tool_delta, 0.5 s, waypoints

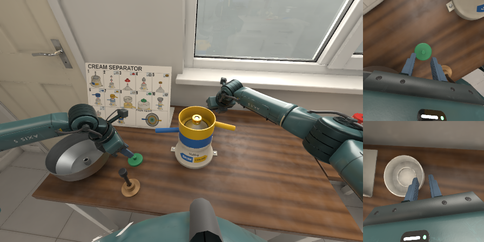R 158 447 573, -11 84 53, 98 0 20, 26. L -202 449 331, 25 94 21, 62 1 -78, 38. Base. Camera 532, 0 67 74, 100 0 0

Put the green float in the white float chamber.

R503497553500501499500 L500500500
